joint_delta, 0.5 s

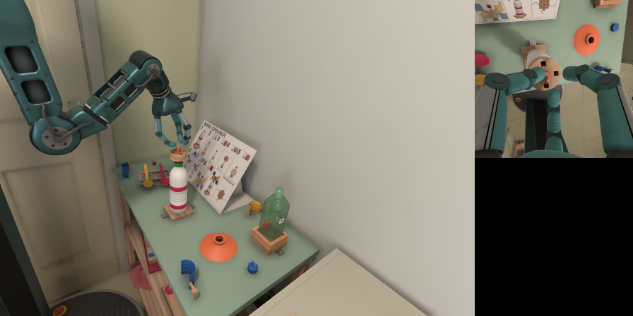R joints -19 0 132 18 -96 128, 410 108 295, 29 -18 -94, -33 -94 8, 28, tips 0 -22 152, 19 11 153, -19 11 152. Torso joints 834. Base. Camera 306 -601 587, 37 82 -43, 93 -36 11

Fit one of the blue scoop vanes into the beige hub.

R445469542532404254500t500500500i500500500m500500501 B500500500
